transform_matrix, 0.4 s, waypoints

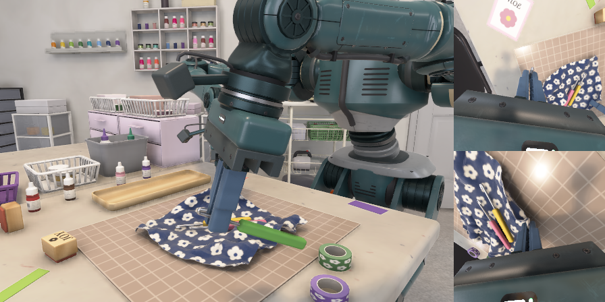R 465 -112 39, 20 21 -96, -59 -75 -29, 3. L 686 128 132, 17 -20 -96, -44 -89 11, 5. Base. Camera 889 360 271, -67 -71 -21, -73 68 -1
right matrix: 0.779 -0.595 0.200 0.465 -0.627 -0.749 0.214 -0.112 0.022 -0.292 -0.956 0.039; gripper: 0.003
left matrix: 0.882 -0.441 0.167 0.686 -0.407 -0.890 -0.204 0.128 0.239 0.112 -0.965 0.132; gripper: 0.005
base: 0.000 0.000 0.000

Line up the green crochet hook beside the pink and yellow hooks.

right matrix: 0.679 -0.695 0.235 0.418 -0.734 -0.636 0.240 -0.132 -0.017 -0.335 -0.942 0.028; gripper: 0.000
left matrix: 0.882 -0.442 0.167 0.686 -0.407 -0.890 -0.204 0.128 0.239 0.111 -0.965 0.132; gripper: 0.000
